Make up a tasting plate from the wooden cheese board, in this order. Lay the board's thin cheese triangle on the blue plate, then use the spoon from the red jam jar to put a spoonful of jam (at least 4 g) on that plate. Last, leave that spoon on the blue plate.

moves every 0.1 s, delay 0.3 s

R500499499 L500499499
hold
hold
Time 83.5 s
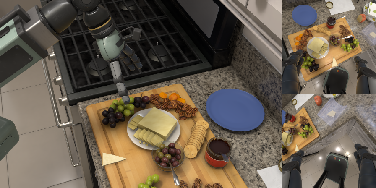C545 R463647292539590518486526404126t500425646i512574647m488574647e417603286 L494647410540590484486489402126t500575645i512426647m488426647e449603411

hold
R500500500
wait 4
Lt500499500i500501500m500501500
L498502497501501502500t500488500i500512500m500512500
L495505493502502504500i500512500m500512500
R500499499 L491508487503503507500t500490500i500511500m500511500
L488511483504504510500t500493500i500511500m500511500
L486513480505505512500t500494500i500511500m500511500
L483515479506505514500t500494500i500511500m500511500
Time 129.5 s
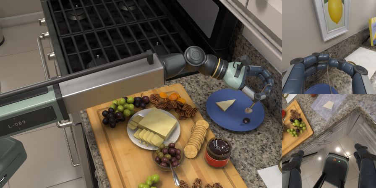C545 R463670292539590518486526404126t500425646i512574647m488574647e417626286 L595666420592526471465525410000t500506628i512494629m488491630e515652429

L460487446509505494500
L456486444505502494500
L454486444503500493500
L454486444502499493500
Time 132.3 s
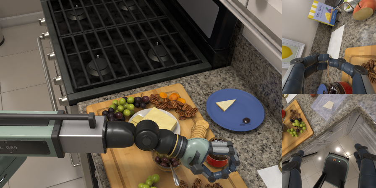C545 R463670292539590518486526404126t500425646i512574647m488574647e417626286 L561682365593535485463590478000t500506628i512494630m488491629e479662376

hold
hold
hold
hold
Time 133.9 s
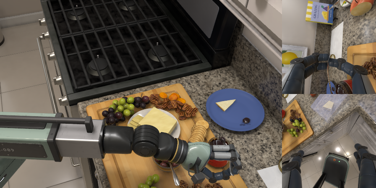C545 R463670292539590518486526404126t500425646i512574647m488574647e417626286 L561680363593535489464592486000t500506628i512494630m488491629e479660372

L492499514501518501500
L491498517501522500500
L490497519502524500500
L491497521502525499500
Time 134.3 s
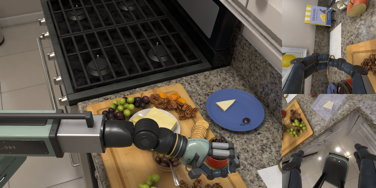C545 R463670292539590518486526404126t500425646i512574647m488574647e417626286 L559681366591537479461592492000t500506628i512494630m488491629e479659379

L494497524501524500500
L507498532497517502500
L522500539493508504500
L537503541490496506500
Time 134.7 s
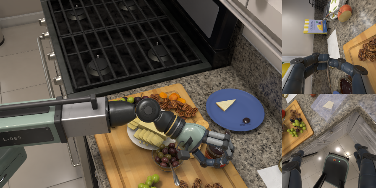C545 R463670292539590518486526404126t500425646i512574647m488574647e417626286 L556680372582537456460592504000t500506628i512494630m488491629e481659395

L545505539489488507500
L549506538488482508500
L550506538488480508500
L549506540488480508500
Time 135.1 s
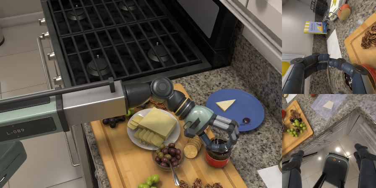C545 R463670292539590518486526404126t500425646i512574647m488574647e417626286 L566681384579538451455589496000t500506628i512494630m488491629e493659408

L548505539488480507500
L542502537486481506500
L534499532484482504500
L525495527482483502500
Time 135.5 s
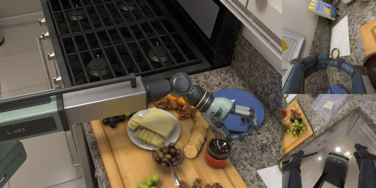C545 R463670292539590518486526404126t500425646i512574647m488574647e417626286 L582683397584539463450583474000t500506628i512494630m488491629e507660414

L518492523481484500500
L514490522480485498500
L512490523480486498500
L511491524480486498500
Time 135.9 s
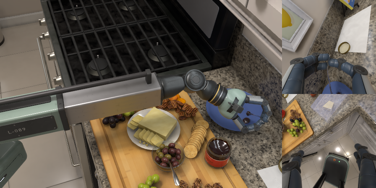C545 R463670292539590518486526404126t500425646i512574647m488574647e417626286 L593683407589537473454573449000t500506628i512494630m488491629e514661417

L510492525480486498500
L509494525480485498500
L508495526480485498500
L508496526480486498500
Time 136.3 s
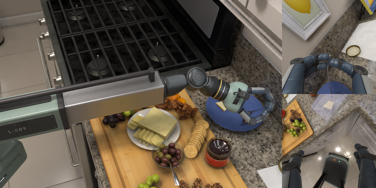C545 R463670292539590518486526404126t500425646i512574647m488574647e417626286 L597680415593530480465560427000t500506628i512494630m488491629e516662421

L507496527480486498500
L505497527480486498500
L502498526479486498500
L500498526479487498500
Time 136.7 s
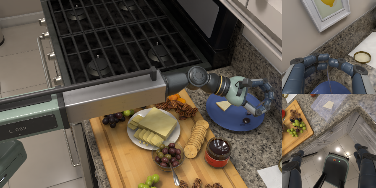C545 R463670292539590518486526404126t500425646i512574647m488574647e417626286 L600678425597524490481539410000t500506628i512494630m488491629e517664424

L499499525479487498500
L498500525479487498500
L497502524479488498500
L496503524479488498500
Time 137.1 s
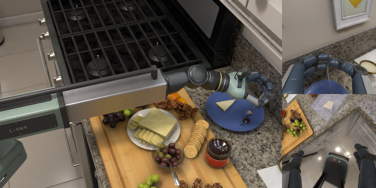C545 R463670292539590518486526404126t500425646i512574647m488574647e417626286 L600678433598521499494519402000t500506628i512494630m488491629e517665427

L496505523479488499500
L495506523479487499500
L494507523479487499500
L493509522479487498500
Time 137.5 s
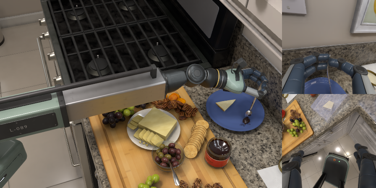C545 R463670292539590518486526404126t500425646i512574647m488574647e417626286 L600679442598520507508495400000t500506628i512494630m488491629e516667429

L492510521479487499500
L492513520479487499500
L492514519479487500500
L492516518479486500500
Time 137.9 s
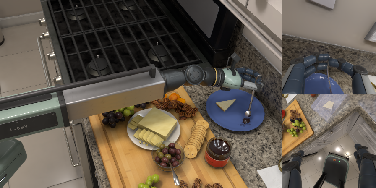C545 R463670292539590518486526404126t500425646i512574647m488574647e417626286 L598683449596522516522471407000t500506628i512494630m488491629e515668431

L491517517479486501500
L490519515479486501500
L490519514479486501500
L490519513480487501500
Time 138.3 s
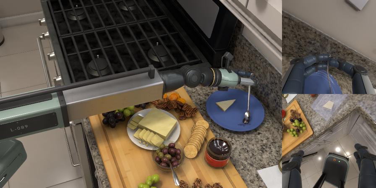C545 R463670292539590518486526404126t500425646i512574647m488574647e417626286 L595688456593527524535451420000t500506628i512494630m488491629e515670432

L490518511481488501500
L491515508484490501500
L493511505488492501500
L496506503493495501500
